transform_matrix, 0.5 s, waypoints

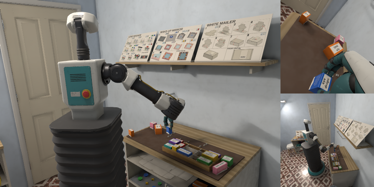R 390 -428 141, 0 0 -100, 81 59 0, 31, tips 15 22 125, 24 68 126, 7 68 126, -10 42 58, -22 41 53. Base. Camera -1007 -464 699, 96 16 -21, 15 -99 -6
matrix: -0.589 0.808 0.001 0.390 0.808 0.589 -0.001 -0.428 -0.002 0.000 -1.000 0.141; gripper: 0.031; thumb: 0.015 0.022 0.125; index: 0.024 0.068 0.126; middle: 0.007 0.068 0.126; ring: -0.010 0.042 0.058; little: -0.022 0.041 0.053
base: 0.000 0.000 0.000

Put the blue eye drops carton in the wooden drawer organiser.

matrix: -0.589 0.808 -0.001 0.392 0.808 0.589 -0.003 -0.427 -0.002 -0.002 -1.000 0.141; gripper: 0.017; thumb: 0.016 0.030 0.124; index: 0.024 0.063 0.125; middle: 0.007 0.065 0.125; ring: -0.010 0.041 0.059
base: -0.012 -0.013 -0.021
